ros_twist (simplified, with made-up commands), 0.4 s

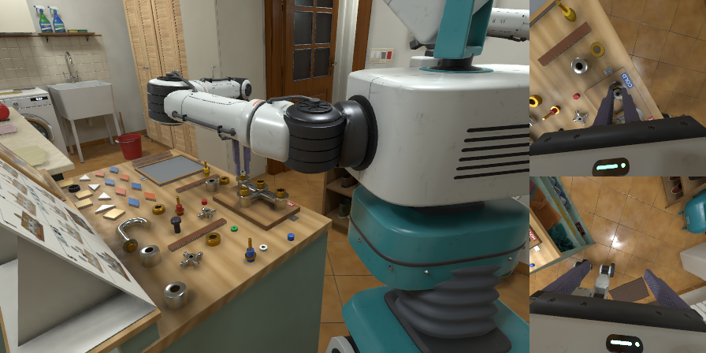R 383 -217 260, 0 0 -100, 0 -100 0, 128. L 524 303 88, 3 0 -100, 18 -98 0, 19. Base. Camera -369 389 481, 89 -16 -42, -18 -98 -2

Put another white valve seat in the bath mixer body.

right_twist: {linear: {x: 0.000, y: 0.000, z: 0.000}, angular: {x: 0.00, y: 0.00, z: 0.00}}
right_gripper: {position: 0.128}
left_twist: {linear: {x: 0.000, y: 0.000, z: 0.000}, angular: {x: 0.00, y: 0.00, z: 0.00}}
left_gripper: {position: 0.034}
cmd_vel: {linear: {x: 0.000, y: 0.000}, angular: {z: 0.000}}
